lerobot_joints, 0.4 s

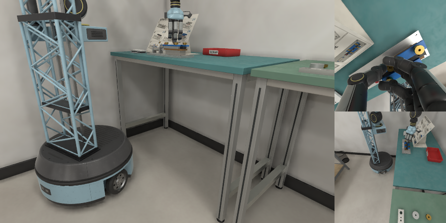R joints 38 25 -17 116 11 40 84, 411 -450 951, 0 0 -100, -83 -55 0, 17, tips 0 -21 176, 30 -9 161, 0 19 179, -30 -17 149. Torso joints 480. Base. Camera -734 -1065 951, 81 47 -35, 50 -86 1
{"j1.pos": 38.1, "j2.pos": 25.3, "j3.pos": -16.8, "j4.pos": 116.3, "j5.pos": 11.1, "j6.pos": 40.0, "j7.pos": 84.5, "grip.pos": 11, "thumb_x.pos": 0.0, "thumb_y.pos": -20.8, "thumb_z.pos": 176.5, "index_x.pos": 30.3, "index_y.pos": -9.1, "index_z.pos": 161.4, "middle_x.pos": 0.0, "middle_y.pos": 19.1, "middle_z.pos": 179.5, "ring_x.pos": -30.3, "ring_y.pos": -17.4, "ring_z.pos": 149.4, "t1.pos": 480.3, "forward.pos": 0.0, "left.pos": 0.0, "turn_left.pos": 0.0}

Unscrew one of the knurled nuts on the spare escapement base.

{"j1.pos": 47.5, "j2.pos": 24.6, "j3.pos": -5.3, "j4.pos": 116.3, "j5.pos": 3.3, "j6.pos": 39.3, "j7.pos": 46.4, "grip.pos": 1, "thumb_x.pos": 0.0, "thumb_y.pos": -11.8, "thumb_z.pos": 173.3, "index_x.pos": 30.3, "index_y.pos": -9.0, "index_z.pos": 161.3, "middle_x.pos": 0.0, "middle_y.pos": 1.6, "middle_z.pos": 172.8, "ring_x.pos": -30.3, "ring_y.pos": -17.3, "ring_z.pos": 149.4, "t1.pos": 479.9, "forward.pos": 0.0, "left.pos": 0.0, "turn_left.pos": 0.0}
